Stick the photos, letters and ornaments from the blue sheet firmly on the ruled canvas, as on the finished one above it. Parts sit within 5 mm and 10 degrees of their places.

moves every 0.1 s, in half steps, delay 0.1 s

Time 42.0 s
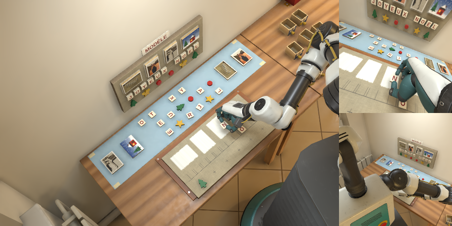C561 R527811402474595481439500579010t517529607i518564608m506545563r490543556l478542551e615749443

R539524474501492498500m500499503
R524522481r500499502
R510514490500498500500
hold
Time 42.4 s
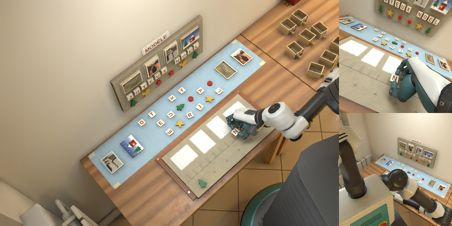C561 R536816397476595480435499576010t518529606i518564608m506544566r490542558l479541553e633760428

hold
hold
hold
hold
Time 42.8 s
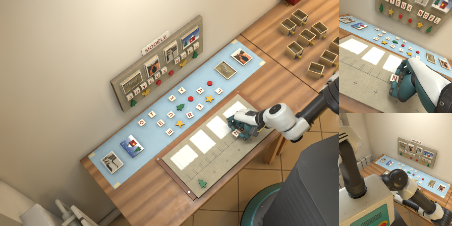C561 R537816397476595480434500575010t518529606i518564608m506544566r490541559l479541553e634760426

hold
R497498496
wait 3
R497506496496506503500
R497514496495510504500
R497516496
R499510497499502502500
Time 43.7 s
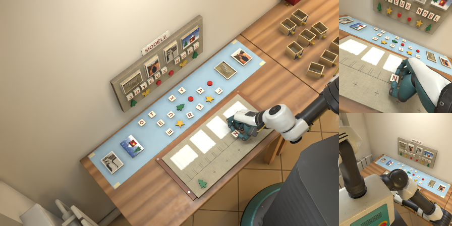C561 R536818397474594479437500578010t518529606i518564608m506544566r490541559l479541553e635762424

R499504497
hold
hold
Rt499501500i500496498l500500501
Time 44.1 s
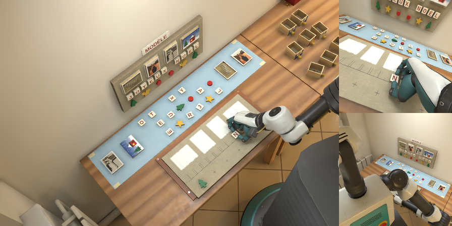C561 R536820397473594479438500578010t518529606i518564608m506544566r490541559l479541553e636763422

hold
Rt500501500i500498499
Rt500500499i501500500l500500499
Rt500498500i500503501
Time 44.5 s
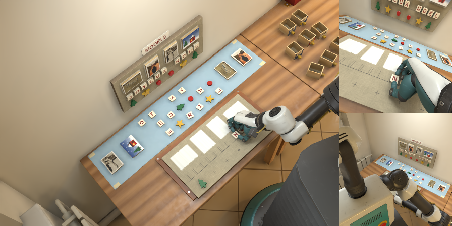C561 R536819397473594479438500578010t517529607i518564608m506544566r490542559l478541554e636763422

Rt500496500i500505500
Rt500497500m500500502r500500501l501500501
Rm500500505r500500502l500500502
Ri499501500m500500506r500500503
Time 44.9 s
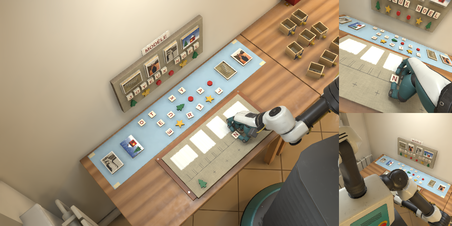C561 R536819397473594479438500578015t517526607i518568608m506544567r490541559l478541553e636763422

Rm500500505r500500503l500500502
R497494496503500495500
R498488495508500486500m500500502r500500502l500500502
R501484489512500477500r500500502
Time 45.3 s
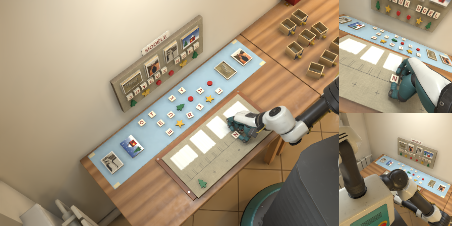C561 R536819397474594479438500578016t517525607i517569608m506544573r490541563l478540556e636763422

R506486485518500467500l500500502
R509492480517498464500
R511496476517498466500r500499501
R509500480512500474500
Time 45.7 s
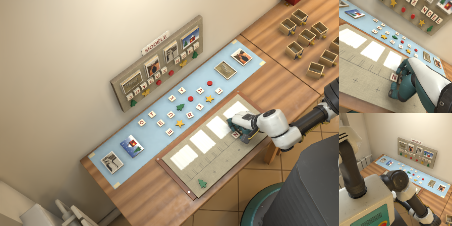C561 R538817395493599489438505578016t517525607i517569608m506544574r490541565l478540558e632774411

R504502489r500499501l501499501
R502504496502500496500
R500508500
R498512499l500499501
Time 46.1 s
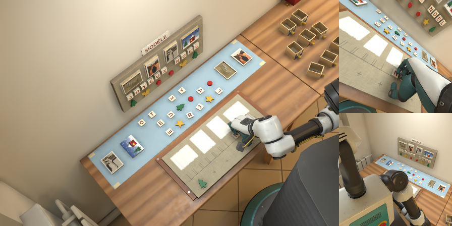C561 R540818393505600494438508578016t517525607i517569608m506544574r490540566l479540559e629780401

R499512497
R500512496
hold
R500508496
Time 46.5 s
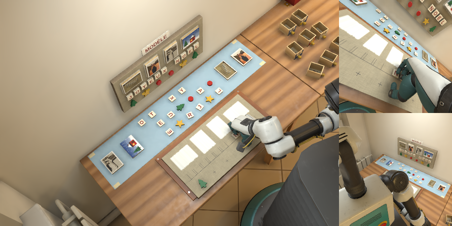C561 R540819394504600494438507578015t517525607i517568606m506544574r490540566l478539560e629780400

R500500496
R500494496i500501503
R498488495
R497486496i500501502
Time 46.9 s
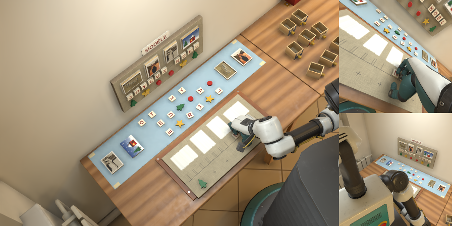C561 R540819393504600494438507578016t517525607i517568607m506544574r490540566l478539560e629780400

hold
Ri500500499
hold
hold
R495482502t498491500i499509499
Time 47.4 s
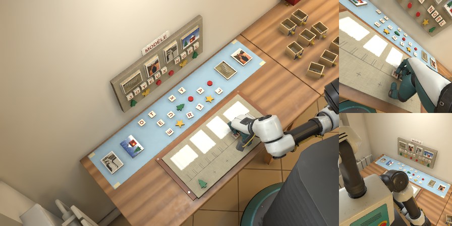C561 R540817393504600494438508578016t517525607i517569608m506544574r490540566l478539560e629781401

R486468508500504500500
R465460522500512504500t499492500
R445464538499522506500
R425470554498532508500
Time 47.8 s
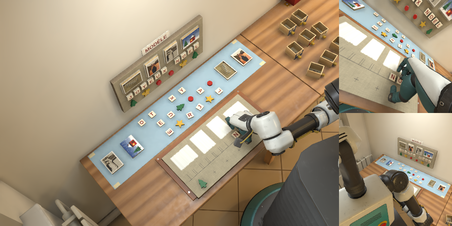C561 R537813396503600493441507580028t516517607i516577607m506544574r490540566l478539560e623779408

R412478566499542511500
R407486570499552513500
R409492566500556516500
R407498565504560518500
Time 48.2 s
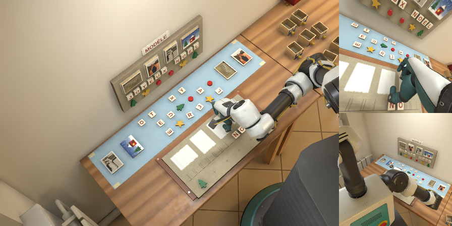C561 R520809408494600492464505593030t516516607i516578607m506544574r490540566l478539560e600767431

R410506565506560519500
R407510565507560517500
R409514566507558515500
R410520565508554514500
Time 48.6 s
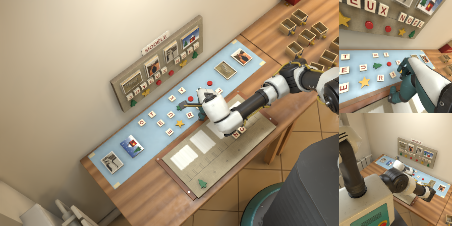C561 R501810423481598500505501600030t516516607i516578607m506544574r490540566l478539560e584771425

R414524562508548514500
R426528553509536509500
R438528543508526507500
R458530527504516505500
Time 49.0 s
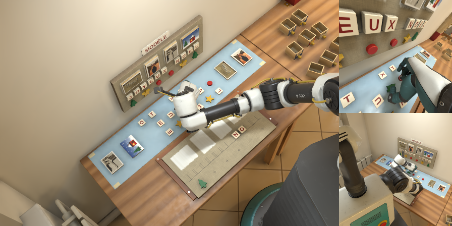C561 R483815436475596512538498592030t516516607i516578607m506544574r490540566l478539560e566775412

R475526516504510505500
R491518504
hold
hold
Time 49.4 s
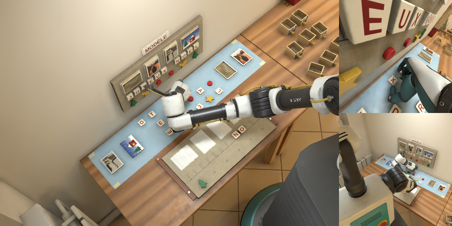C561 R477820441474595517546497589030t516516607i516578607m506544574r490540566l478539560e559775405

hold
R503498499
R501500498t501504499i500495500
R500508500500498500500t501505499
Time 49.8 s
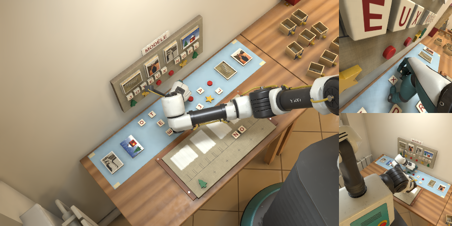C561 R477820441474595517546497589030t516516607i516578607m506544574r490540566l478539560e559775405

R499516497
R501518498500498500500t500504500i500495500
R501512498
R500504500i500495500
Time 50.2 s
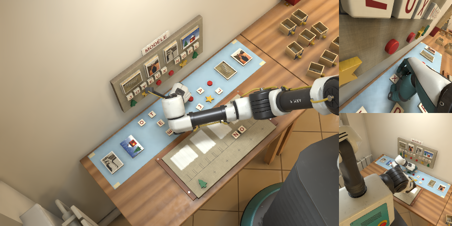C561 R477824441474595517545497589022t517521606i517572607m506544574r490540566l478539560e559775403

Rt500501500i500495500
R503498499t501503500i501495500
Rt501503500i501495500
Rt501504500i500501500
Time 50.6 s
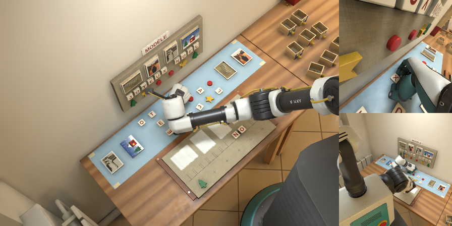C561 R477825441474595517545497589017t517524606i517566608m506544574r490540566l478539560e558775403

Rt500504500
Rt499500500i500498500
Rt500501499i501495499m500500498r500500499l501501498
Rm500500497r500500497
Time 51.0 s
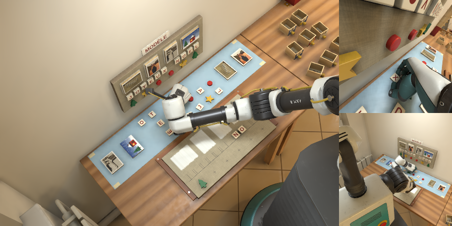C561 R477825441474595517545497589013t517527606i517567608m506544574r490540566l478539560e559775403

Rm500500497l501500497
Rt500502499m500500497r500500497l500500497
Ri500496498m500500497r500500497
R501494498m500500497r500500497l500500498
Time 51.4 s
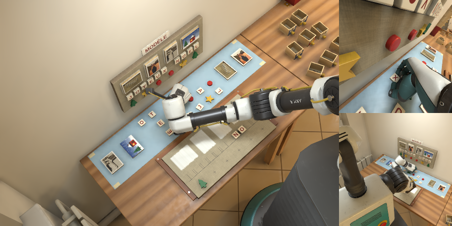C561 R477825441474595517545497589013t518527606i518566608m506544571r490540563l479539557e559775403

R501490498t499501500i500497499m500500497l500501498
R501486498r500501498
R504482497t500502500i500497500
R508470493500498500500r500502499
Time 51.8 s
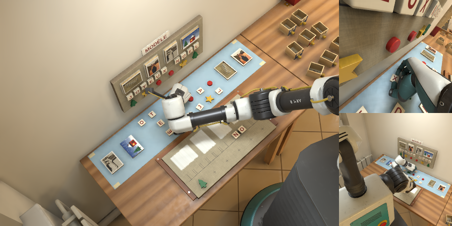C561 R476824441474595517545497589011t517528606i518563607m506544567r490540560l478540554e559775403

R515458485500492500500
R534450464500482500500t500502499i501496499
R554450443500470500500
R571456425498456499500i501495498
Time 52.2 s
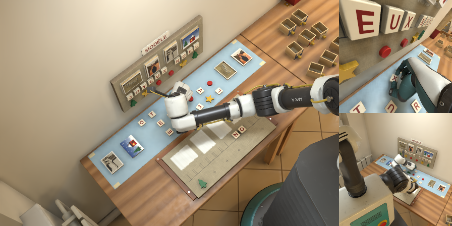C561 R479817438473595515540497592010t518529607i518563608m506544567r490542559l478540554e563776408

R578466415497446501500t500503498m500500499
R583478411497438501500t500504498i501494497m500501498r499500499l500501499
R580486412498434499500i501493497m500501498r499501498l500501498
R579494411496432498500t499505497m500501498
